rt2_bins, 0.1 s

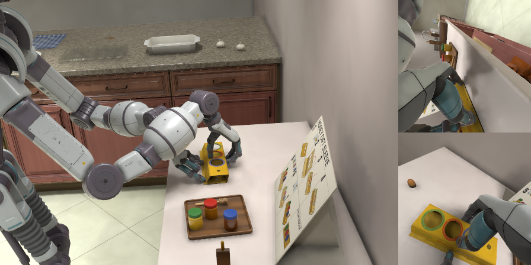R 737 -158 905, -26 14 -95, 94 -19 -29, 45, tips 23 24 154, 30 90 155, 6 90 154. L 650 -190 880, 72 -11 -69, 20 98 6, 59, tips 21 -4 153, 19 -113 154, 8 -54 93. Camera 330 -1685 1815, 19 87 -45, 97 -25 -7

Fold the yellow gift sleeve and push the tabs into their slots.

0 128 128 128 128 130 128 162 127 129 128 128 128 128 128 127 128 129 127 128 128 127 124 121 128 128 128 128 128 128 128 128 128
